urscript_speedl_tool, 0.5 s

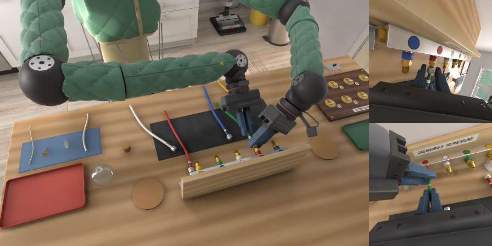R 197 598 403, 21 60 -77, -96 0 -27, 7. L 213 597 357, -57 73 -38, -72 -67 -20, 23. Camera 675, 1 81 59, 100 -1 0

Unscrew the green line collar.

speedl(in_tool([0.000, -0.001, 0.000, 0.00, 0.00, 0.00]), a=5) # right
rq_move(255) # right
speedl(in_tool([0.001, 0.009, 0.020, 0.26, -0.26, 0.03]), a=5) # left
rq_move(202) # left
